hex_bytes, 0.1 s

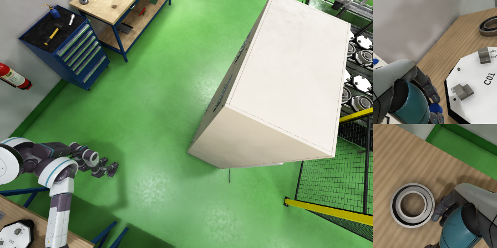R -1616 1624 -419, 59 69 -42, -67 70 23, 50, tips 21 23 153, 30 93 155, 5 93 154. L -1182 1617 -637, -2 100 -1, 82 2 57, 21, tips 22 -38 153, 30 -78 154, 5 -79 154. Base. Camera 1769, 10 95 31, 99 -11 0

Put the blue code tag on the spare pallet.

80080080080080080092E8008008008008008008008008008CE6D8814804803891F3C8007F37F9800800800800800800800800800
